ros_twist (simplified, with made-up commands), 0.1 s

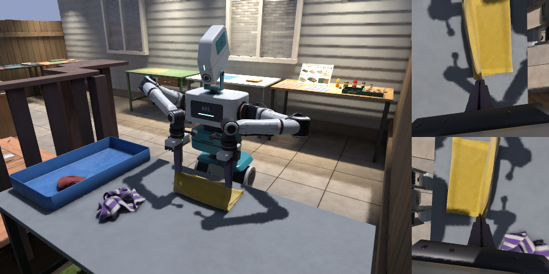R 432 35 127, -1 -1 -100, 100 3 -1, 3. L 424 298 127, -1 1 -100, -100 -3 1, 3. Base. Camera 1315 779 739, -77 -52 -37, -55 83 -1

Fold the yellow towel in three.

right_twist: {linear: {x: -0.171, y: -0.021, z: -0.126}, angular: {x: -0.28, y: 0.23, z: 0.00}}
right_gripper: {position: 0.000}
left_twist: {linear: {x: -0.162, y: -0.016, z: -0.123}, angular: {x: 0.08, y: 0.37, z: 0.00}}
left_gripper: {position: 0.000}
cmd_vel: {linear: {x: 0.000, y: 0.000}, angular: {z: 0.00}}
